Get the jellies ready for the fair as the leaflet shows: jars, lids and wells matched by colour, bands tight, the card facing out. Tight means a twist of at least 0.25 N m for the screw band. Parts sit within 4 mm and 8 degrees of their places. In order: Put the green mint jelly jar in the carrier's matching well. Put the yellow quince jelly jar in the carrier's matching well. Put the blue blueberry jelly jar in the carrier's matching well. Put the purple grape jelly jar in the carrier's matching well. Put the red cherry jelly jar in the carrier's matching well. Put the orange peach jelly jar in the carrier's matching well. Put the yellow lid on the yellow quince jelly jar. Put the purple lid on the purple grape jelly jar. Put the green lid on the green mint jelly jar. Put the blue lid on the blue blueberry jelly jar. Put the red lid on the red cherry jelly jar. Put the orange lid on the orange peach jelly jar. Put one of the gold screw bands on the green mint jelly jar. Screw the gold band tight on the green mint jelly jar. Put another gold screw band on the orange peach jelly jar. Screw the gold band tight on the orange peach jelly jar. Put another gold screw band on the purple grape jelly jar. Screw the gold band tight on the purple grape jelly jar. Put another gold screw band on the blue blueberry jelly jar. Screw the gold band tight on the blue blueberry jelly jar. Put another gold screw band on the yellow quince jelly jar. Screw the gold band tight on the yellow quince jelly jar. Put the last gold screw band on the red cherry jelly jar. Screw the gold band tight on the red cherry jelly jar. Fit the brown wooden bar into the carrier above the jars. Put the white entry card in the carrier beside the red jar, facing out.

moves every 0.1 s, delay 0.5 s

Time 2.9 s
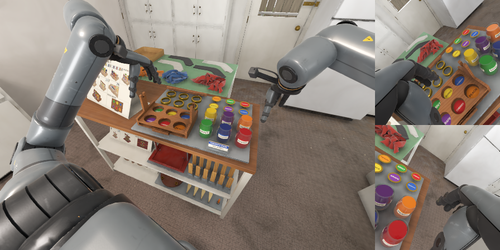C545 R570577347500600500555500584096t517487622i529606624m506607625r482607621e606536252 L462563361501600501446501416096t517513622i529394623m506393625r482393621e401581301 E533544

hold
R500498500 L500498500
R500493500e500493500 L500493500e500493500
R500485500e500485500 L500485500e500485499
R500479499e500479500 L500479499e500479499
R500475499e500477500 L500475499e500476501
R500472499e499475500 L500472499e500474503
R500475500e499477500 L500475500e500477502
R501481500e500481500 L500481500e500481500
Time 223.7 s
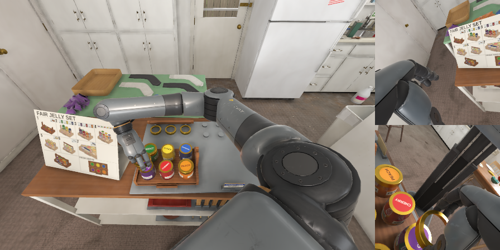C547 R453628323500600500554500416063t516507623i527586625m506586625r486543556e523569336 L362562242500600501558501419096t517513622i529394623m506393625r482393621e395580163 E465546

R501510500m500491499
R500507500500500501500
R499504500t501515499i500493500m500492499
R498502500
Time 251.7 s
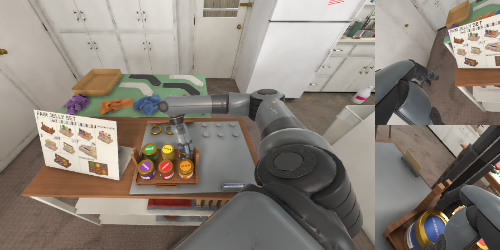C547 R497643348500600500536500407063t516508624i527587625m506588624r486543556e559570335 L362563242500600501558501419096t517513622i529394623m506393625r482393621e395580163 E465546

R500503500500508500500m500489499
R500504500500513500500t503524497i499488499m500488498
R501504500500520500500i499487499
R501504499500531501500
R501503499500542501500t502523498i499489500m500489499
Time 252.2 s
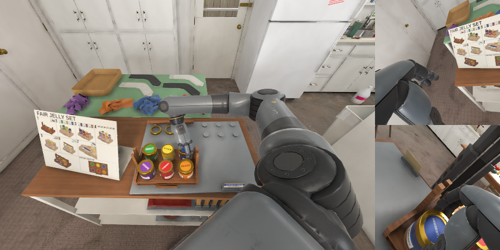C547 R497643348500600500536500407063t517508624i527587625m506588624r486543556e560570335 L362563242500600501558501419096t517513622i529394623m506393625r482393621e395580163 E465546

R501503500499547500500t501521498i499490500m500491499
R501503500499547500500t501520498
R501503500500548500500t501519498i499491500
R500503500500548500500
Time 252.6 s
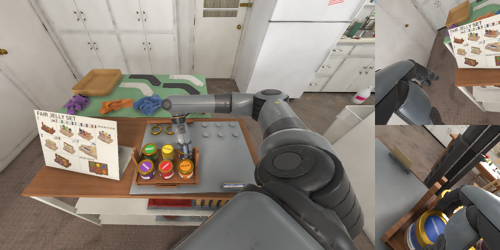C547 R497644348500600501518500402062t517509624i527586625m506587624r486543556e563570334 L362563242500600501558501419096t517513622i529394623m506393625r482393621e395581163 E465546

R500503500500547500500
R501503500501547500500m500492500
R501503501501547500500
R501503501501544501500
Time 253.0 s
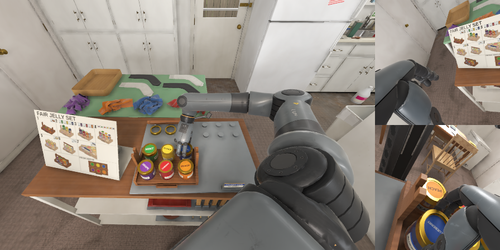C547 R497644348500600500454500411062t517508624i527587625m506587624r486543556e575566329 L362563242500600501558501419096t517513622i529394623m506393625r482393621e395581163 E465546

R500503500500528501500
hold
Rt502518499m500491499
R500502500
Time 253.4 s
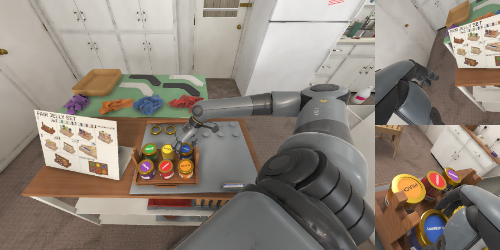C547 R497644348501600500407501463063t517508623i527587625m506587624r486543556e588557322 L362563242500600501558501419096t517513622i529394623m506393625r482393621e395580163 E465546

R499500500500500500500t502513499i500493500m500493499
Rt500505500i500498500m500498500
R500500501500499500500t499500500i500501500m500501500
R501499501500496500500t500499500i500502500m500502500
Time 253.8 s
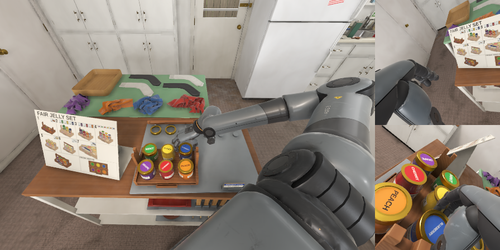C547 R497644347500600500400500504063t516508623i527587625m506588625r486543556e592552318 L362563242500600501558501419096t517513622i529394623m506393625r482393621e395580163 E465546

R501497501500491500500t500499500i500502500m500502500
R501498501500480499500t500498500i500502500m500502500
R500499500500470499500t500498500i500503500m500503500
R500500500499464500500m500502500
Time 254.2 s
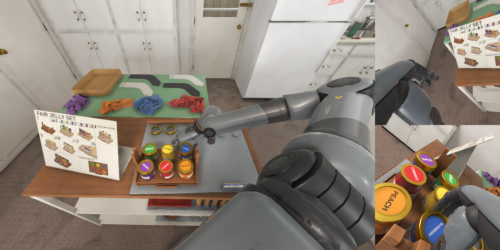C547 R497644347500600500400500504064t517507623i527587625m506587624r486543556e592552318 L362563242500600501558501419096t517513622i529394623m506393625r482393621e395580163 E465546

R500500500499458500500t500498500i500500501r500499502
R500500501499452500500i500499500m500498500r500499505
R500500501500450500500r500498506
R499500501500449500500r500498506
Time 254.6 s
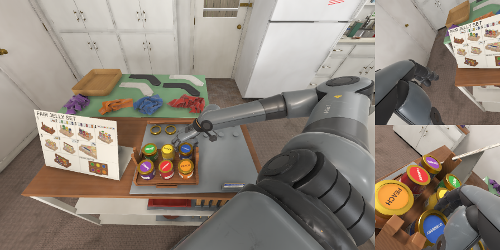C547 R497643348500600500401500488068t517506623i528590625m506590624r486543556e591552319 L362563242500600501558501419096t517513622i529394623m506393625r482393621e395580163 E465546

R500500501500449499500r500499505e462516518
R500500501500450499500r500500504
R500499502501450499500
R500500501501455498500
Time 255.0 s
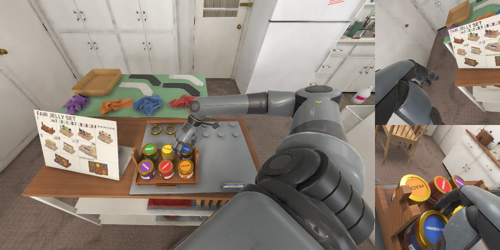C547 R497643347500600500426500432072t516503623i528591625m506592624r487542558e583562325 L362562242500600501558501419096t517513622i529394623m506393625r482393621e395580163 E465546

R500500501501473498500
R500500501501491499500
hold
hold
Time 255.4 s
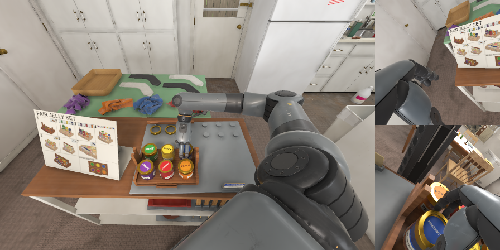C547 R497643348498600499494499400071t516503623i528591625m506590624r487540565e568570332 L362562242500600501558501419096t517513622i529394623m506393625r482393621e395580163 E465546

hold
R500500500t500501500i500499500
Rt500506500i500495500m500495500
R500500500500501500500
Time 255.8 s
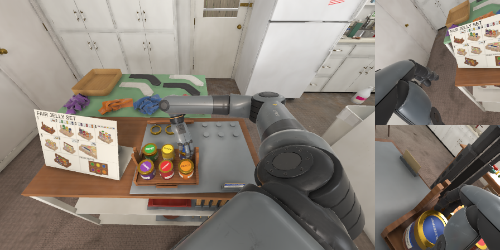C547 R497643348500600500536500407071t516503623i528591625m506590624r487540566e561572334 L362563242500600501558501419096t517513622i529394623m506393625r482393621e395580163 E465546

R501500500500503500500t500505500i500495500m500495500
R501501500500507500500t501508500
R500503500500511500500t502520499i499491500m500491499r500500497
R500505500500516500500t503531496i499486500m500486498
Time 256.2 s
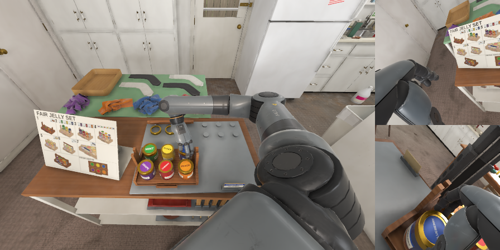C547 R497643348500600500536500407071t516503623i528590625m506590624r487540566e560572334 L362562242500600501558501419096t517513622i529394623m506393625r482393621e395580163 E465546

R501506500500526500500r500500497
R501505499500537500500t503528496i499485499m500485498r500500497
R501504499500544500500t502525497i499486499m500486498r500500497
R501504499500546500500t502523498i499488500m500488499r500500497
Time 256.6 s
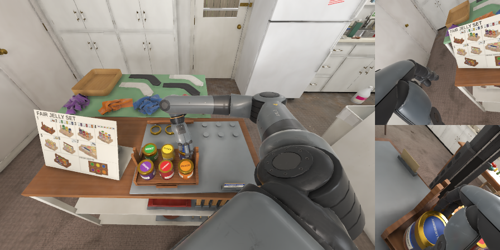C547 R497643348500600500531500405065t516506623i527587625m506588625r487540566e561572334 L362562242500600501558501419096t517513622i529394623m506393625r482393621e395580163 E465546

R501503500500546500500t502520498i499490500m500490499r500500497
R501504500500546500500t502518499i499491500m500491499
R501504500500547500500t503516499i499492500r500501498
R501504500500546500500t502516499m500491499r500501498
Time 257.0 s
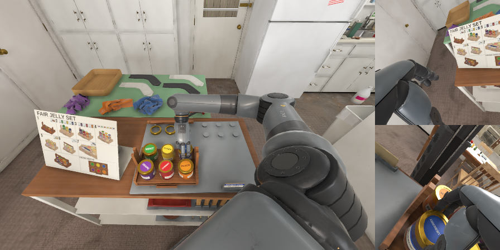C547 R497643348500600501494501400062t516508623i527586625m506587624r487540563e568571332 L362563242500600501558501419096t517513622i529394623m506393625r482393621e395580163 E465546

R501504500501546500500
R502504500501546500500t501517499r500501499
R501503499500533501500
R500502499500515501500
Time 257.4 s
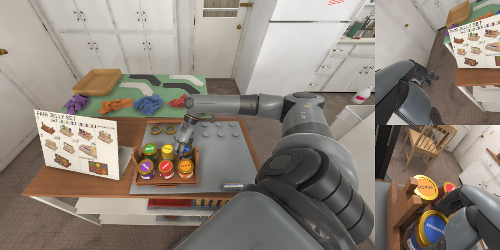C547 R497643348501600500431501427063t516508623i527586625m506587624r487540559e582566325 L362562242500600501558501419096t517513622i529394623m506393625r482393621e395580163 E465546

Rt502518499i499491500m500490499r500501500
hold
R500500500
Rt501509500i500496500m500495500
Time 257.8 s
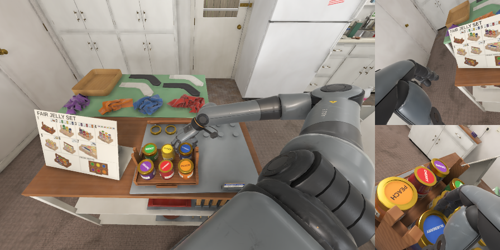C547 R497644348501600500401501488063t517508623i527587625m506587624r487542557e591555319 L362562242500600501558501419096t517513622i529394623m506393625r482393621e395580163 E465546

R501501500500499500500t500499500i500501500m500501500r500499500
R501501500500497500500
R501500500500494500500t500499500i500502500m500502500
R501500501500484499500t500498500i500502500m500502500
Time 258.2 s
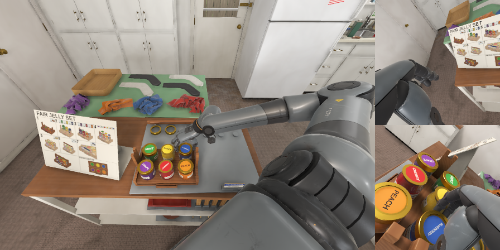C547 R497643347500600500400500501063t516508623i527586625m506587624r486543557e593554317 L362562242500600501558501419096t517513622i529394623m506393625r482393621e395580163 E465546

R501500501500471499500t500497500i500502500m500502500
R500500500499463500500i500501500m500502500
R500500500499457500500m500501500
R500499501499453500500t500498500i500499500r500500501
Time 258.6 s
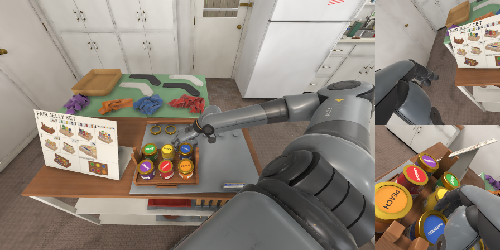C547 R497643347500600500400500499066t516506623i527588625m506589624r487542557e593554317 L362562242500600501558501419096t517513622i529394623m506393625r482393621e395580163 E465546

R499499501499450500500t500499500m500499500r500499505
R499500501500450500500r500499505
R499500501500450499500r500499506e463515517
R500500501500451499500t501501500r500499505
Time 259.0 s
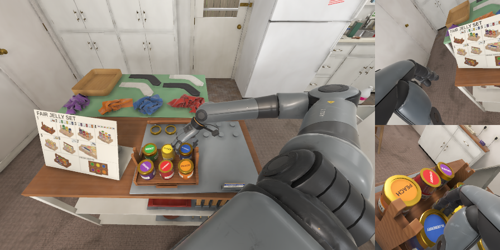C547 R497643347500600500408500462071t516504623i528591625m506591624r487542557e589559321 L362562242500600501558501419096t517513622i529394623m506393625r482393621e395580163 E465546

R500500501501451499500
R500500501501454499500r500500502
R499499501501471499500r500500501
Rr500500501
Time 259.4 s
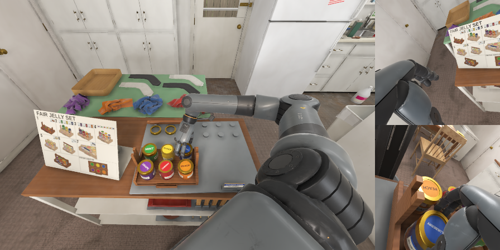C547 R497643348499600500457499410072t516503623i528590625m506591624r487541561e576570327 L362562242500600501558501419096t517513622i529394623m506393625r482393621e395580163 E465546

hold
R501501501500500499500
hold
R500500500500500500500
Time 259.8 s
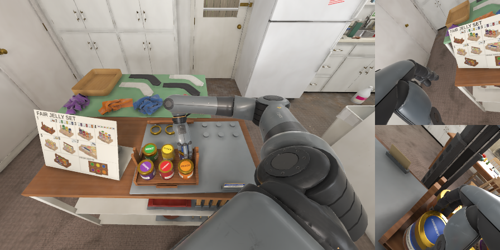C547 R497643348499600499528500404071t517503623i527590625m506591624r487540566e562574333 L362563242500600501558501419096t517513622i529394623m506393625r482393621e395580163 E465546

Rt500503500i500497500m500497500
Rt500506500i500495500m500495500
R500499500500502500500i500495500m500495500
R500499500500505500500t500505500i500498500m500498500
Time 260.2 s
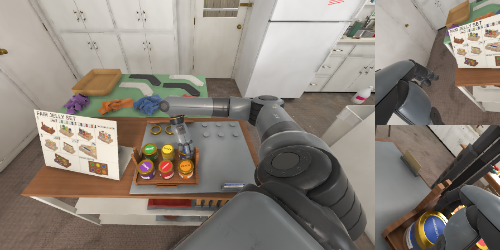C547 R497643348500600500536500407071t517503623i527590625m506591624r487540567e560574333 L362562242500600501558501419096t517513622i529394623m506393625r482393621e395580163 E465546

R500501500500508500500t501517499i499492500m500493499r500500498
R500503500500513500500t502529497i499487500m500487498r500500497
R501505500500519500500t502531496i499485499m500485498r500500497
R501506499501530500500t502529496i499485499m500485498r500500497
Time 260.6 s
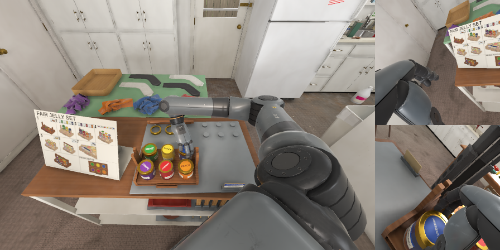C547 R497643348500600500536500407066t517506623i527588625m506589624r487540567e560574333 L362563242500600501558501419096t517513622i529394623m506393625r482393621e395580163 E465546

R501505499500540500500t502525497i499486499m500486498r500500497
R501504500500545500500t503523498i499488500m500488499r500500497
R501504500500547500500t503521498i499490500m500489499r500500497
R501504500500547500500t503519499m500490500r500500497
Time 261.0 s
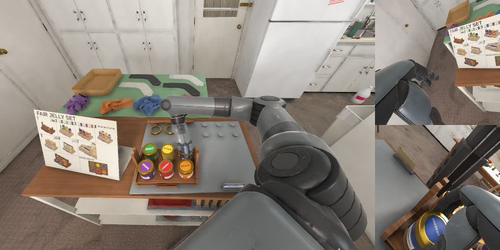C547 R497644348500600500524500403062t517508623i527586625m506588624r487540565e562575332 L362563242500600501558501419096t517513622i529394623m506393625r482393621e395580163 E465546

R502503500500546500500t502518499i499491500
R502503500500546500500r500501498
R501504500501546500500m500490499
R501504501501546500500t502519498i499490499r500501499
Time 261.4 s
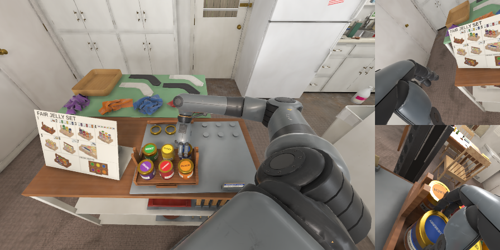C547 R497644348500600500470500404062t516508624i527586625m506587624r487540561e572573329 L362563242500600501558501419096t517513622i529394623m506393625r482393621e395580163 E465546

R502504500500543500500
R501503500500526500500t501521498i499489500m500489499r500502499
Rt501519498i499489500
Rt501518499i499490500m500490499
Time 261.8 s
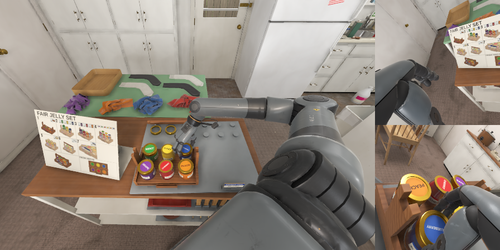C547 R497644348500600500416500446062t517508624i527586625m506588625r487540558e587566322 L362563242500600501558501419096t517513622i529394623m506393625r482393621e395580163 E465546

R501503500500500500500
hold
hold
R501501500t501515499i499492500m500492499
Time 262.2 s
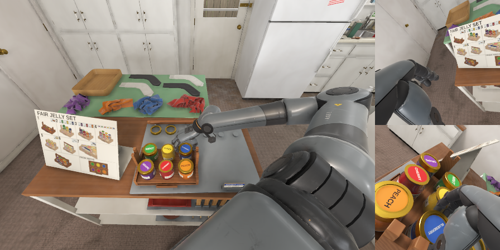C547 R497644348500600500400500500062t517509624i527586624m506588624r487542557e594557317 L362563242500600501558501419096t517513622i529394623m506393625r482393621e395580163 E465546

R501500500500499499500t500505500i500497500m500497500
R501500501500495499500t500499500i500501500m500501500
R501500501500490500500t500499500i500501500m500501500
R502500501500478500500t500498500i500502500m500502500
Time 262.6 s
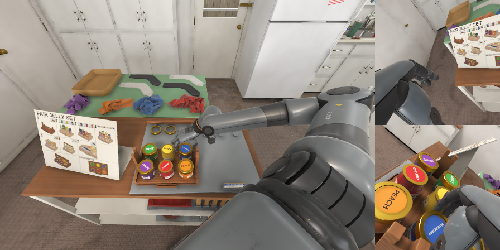C547 R497644347499600500400499501062t517508624i527586625m506587624r486543556e594557316 L362563242500600501558501419096t517513622i529394623m506393625r482393621e395580163 E465546

R501500501500467500500t500498500i500502500m500502500
R500500500499460500500t500498500i500502500m500502500
R500500500499457500500t500498500
R500499500499456500500m500499500
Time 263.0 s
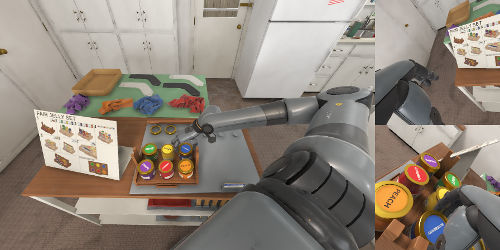C547 R497644347500600500400500496065t517507624i527588625m506589624r486543556e594557316 L362563242500600501558501419096t517513622i529394623m506393625r482393621e395580163 E465546

R499499501500456499500m500499500r500498504
R499500501500456499500i500499500r500498506
R499500501500457499500
R500500501500472499500r500499504
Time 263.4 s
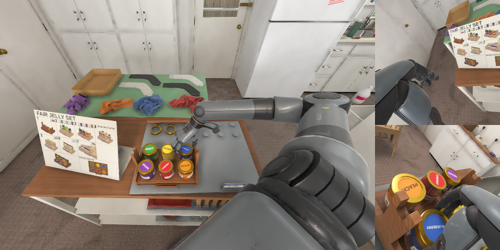C547 R497644347500600500415500448070t517505624i528590625m506591624r486543556e589563320 L362562242500600501558501419096t517513622i529394623m506393625r482393621e395580163 E465546

R500500500500489499500r500499503
Rr500499503
Rr500500503
hold
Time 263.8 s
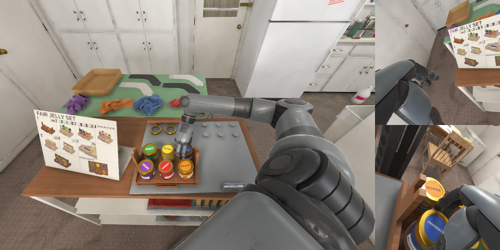C547 R497644348499600500465499407070t517504624i528590625m506591624r487541561e576573327 L362562242500600501558501419096t517513622i529394623m506393625r482393621e395580163 E465546

hold
hold
hold
R500500500
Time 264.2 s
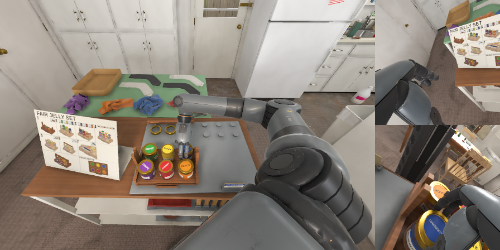C547 R497644348500600500481500402070t517504624i528590625m506590624r487540565e571575329 L362562242500600501558501419096t517513622i529394623m506393625r482393621e395580163 E465546

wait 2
Rt500501500i500498500m500498500
Rt500507500i499492500m500493500
R500499500500501500500t500504500i500499500m500496500
R500499500500504500500t500509500i500496500m500496500r500500499
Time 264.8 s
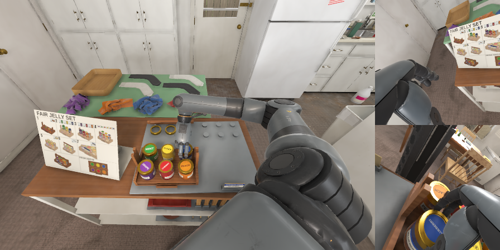C547 R497644348500600500481500402070t517504624i528590625m506590624r487540566e570575329 L362562242500600501558501419096t517513622i529394623m506393625r482393621e395580163 E465546

R500502501500507500500t501521499i499490500m500491499r500500497
R501507500500512500500t502531496i499484500m500486498
R501513500500518500500m500485498r500500497
R501514499500526500500t502532494i499482498m500483497r500500497
R501511499500533500500r500500497
R501510500500537500500i499483499r500500497
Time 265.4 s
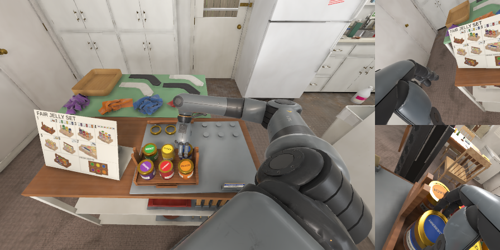C547 R497644348500600500479500402065t517507624i527588625m506588625r487540566e571575329 L362563242500600501558501419096t517513622i529394623m506393625r482393621e395580163 E465546

R501509501499538499500r500500497
R501510501499537499500
R501510501500535500500
R502509501500533500500r500501498
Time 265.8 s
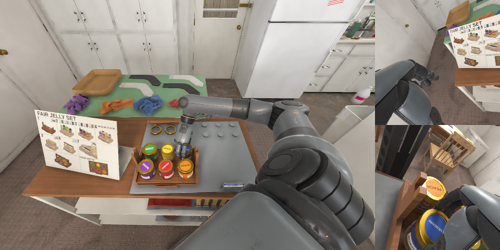C547 R497645349500600500454500411062t516508624i527586625m506587624r487540562e576574327 L362563242500600501558501419096t517513622i529394623m506393625r482393621e395581164 E465546

R502509501500532500500
R501509502499522500500
R501509502499510500500r500502499
hold
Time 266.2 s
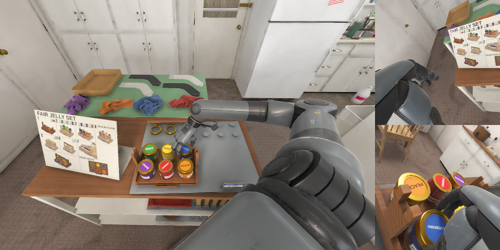C547 R496645348500600500414500449062t516508623i527585625m506586623r487540559e587568321 L362563242500600501558501419096t517513622i529394623m506393625r482393621e395581164 E465546

hold
R501501502500501499500t507528497i499487499m500486499
R502501503t503512500i500495500m500494500
R501502502499502499500t499500500i500499500m500500499
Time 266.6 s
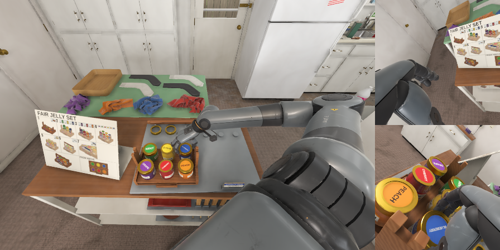C547 R496645348499600500401499487061t511508623i527584625m506587624r487541557e593562317 L362563242500600501558501419096t517513622i529394623m506393625r482393621e395580164 E465546

Rt497499500i500501500m500501500
R502501501t498499500i500501500m500502500
R501499502t499499499i500502500m500502500
R500492504500500500500t500496499i500504500m500504500r500499501
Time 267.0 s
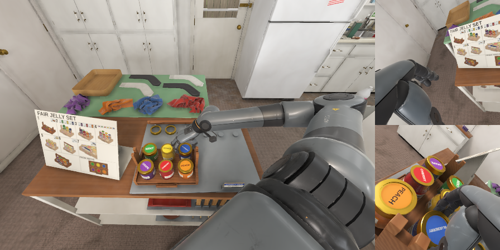C547 R496644347499600501401500489062t511508623i527584625m506587624r486543556e593561317 L362562242500600501558501419096t517513622i529394623m506393625r482393621e395580163 E465546

R497485508t503494500i501506500m500506500r500499505
R491481519500502500500t505496501m500504501r500497506
R485482531500505500500t505499501i500501500m500500501r500498507
R481486540500506500500t503501501m500497501r500499505
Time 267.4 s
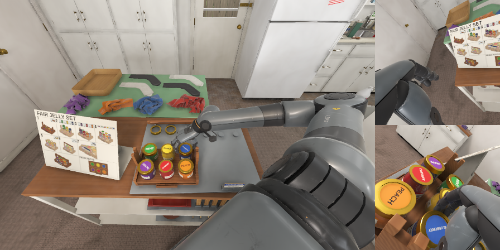C547 R497645347500600500400500490066t510505623i527587625m506589624r486543556e593561316 L362562242500600501558501419096t517513622i529394623m506393625r482393621e395580163 E465546

R479492544500507500500m500497500r500500504
R479497544500508500500t501501500i500499500
R480500544500508499500t501501500
R480502543500507499500r500500501
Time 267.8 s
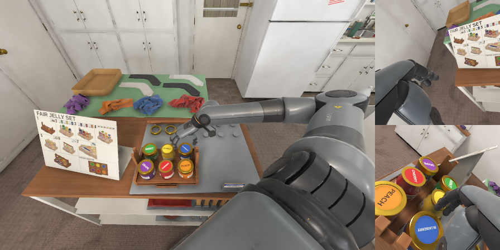C547 R495639352500600500400500492077t513500623i528593625m506595624r487541560e592560317 L362562242500600501558501419096t517513622i529394623m506393625r482393621e395580163 E465546

R479506543501507500500
R480513542501508500500
R482520540501508500500
R486529531501507500500e465513507
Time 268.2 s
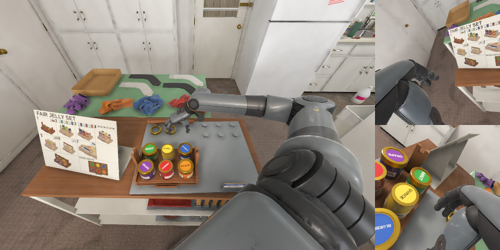C547 R486635370500600499400500502074t516501623i528592625m506592625r487540566e583569323 L362562242500600501558501419096t517513622i529394623m506393625r482393621e395580163 E465546

R490535523501507500500e470512503
R495532513501506500500
R498524505502504500500
R501513501
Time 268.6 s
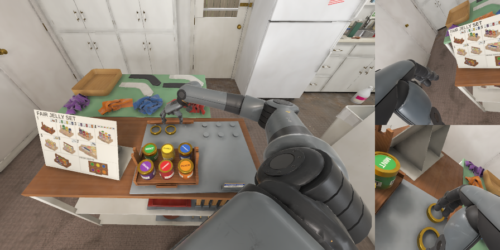C547 R477637389501600498401501513074t517502623i528592625m506591624r487540567e567577330 L362562242500600501558501419096t517513622i529394623m506393625r482393621e395580163 E465546

R501504500501501500500
hold
hold
R500506500t500498500i500502500m500503500
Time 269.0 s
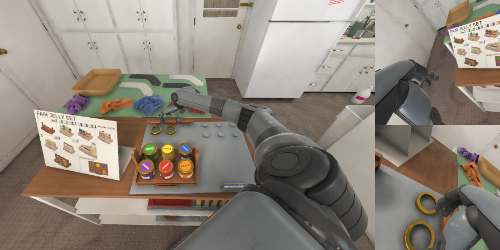C547 R472651399501600498403501523074t517502623i528592625m506591624r487540567e553582332 L362563242500600501558501419096t517513622i529394623m506393625r482393621e395580163 E465546

R499513499t500497500i500503500m500504500
R499520498500499500500m500503500
R499523498501499500500
R500521499501499500500
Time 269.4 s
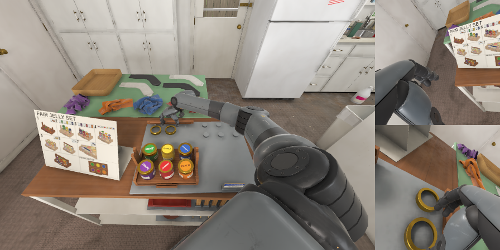C547 R472654400501600499403501525074t517502623i528592625m506591624r487540567e552584331 L362563242500600501558501419096t517513622i529394623m506393625r482393621e395580163 E465546

R500515499
R500508499
hold
hold
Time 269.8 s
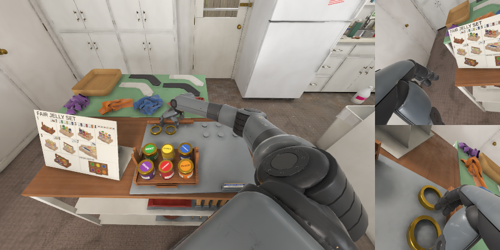C547 R472659399501600499403501525079t516499623i528594625m506595625r487540567e550586331 L362563242500600501558501419096t517513622i529394623m506393625r482393621e395580163 E465546

R500500500
Rt500504500i500497500m500497500
Rt500506500i499492500m500492500
Rt500506500i500495500m500495500
